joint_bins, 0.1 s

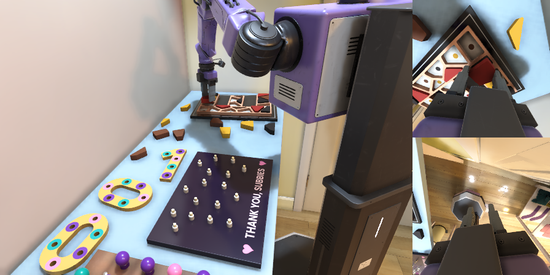R joints 163 0 -21 134 20 -35 -9, 353 -349 143, 0 0 -100, -21 -98 0, 33. L joints 121 -1 11 76 1 -54 128, 587 172 61, 0 0 -100, 99 14 0, 55. Torso joints 741. Base. Camera -458 569 473, 82 -29 -49, -37 -93 -6

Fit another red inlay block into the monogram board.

128 128 128 128 128 128 128 89 127 128 128 127 128 129 128 122 128 128 128 128
